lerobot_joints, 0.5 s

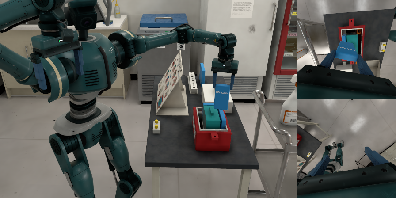R joints -6 132 37 92 -44 109 -153, 345 -335 571, 0 0 -100, 0 -100 0, 110. L joints 102 64 -95 87 -86 96 -49, 483 403 310, 0 1 -100, -95 -32 -1, 65. Torso joints 457. Base. Camera 997 -753 880, -57 68 -46, 78 63 -2
{"right_j1.pos": -6.3, "right_j2.pos": 132.5, "right_j3.pos": 36.8, "right_j4.pos": 92.1, "right_j5.pos": -43.7, "right_j6.pos": 109.0, "right_j7.pos": -152.9, "right_grip.pos": 100, "left_j1.pos": 101.9, "left_j2.pos": 64.1, "left_j3.pos": -94.6, "left_j4.pos": 87.1, "left_j5.pos": -85.6, "left_j6.pos": 96.4, "left_j7.pos": -48.5, "left_grip.pos": 59, "t1.pos": 457.3, "forward.pos": 0.0, "left.pos": 0.0, "turn_left.pos": 0.0}

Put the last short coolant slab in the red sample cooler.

{"right_j1.pos": -6.3, "right_j2.pos": 132.6, "right_j3.pos": 36.8, "right_j4.pos": 91.9, "right_j5.pos": -43.7, "right_j6.pos": 109.2, "right_j7.pos": -153.0, "right_grip.pos": 100, "left_j1.pos": 100.9, "left_j2.pos": 60.3, "left_j3.pos": -96.6, "left_j4.pos": 93.1, "left_j5.pos": -85.1, "left_j6.pos": 92.2, "left_j7.pos": -22.6, "left_grip.pos": 52, "t1.pos": 456.2, "forward.pos": 0.0, "left.pos": 0.0, "turn_left.pos": 0.0}
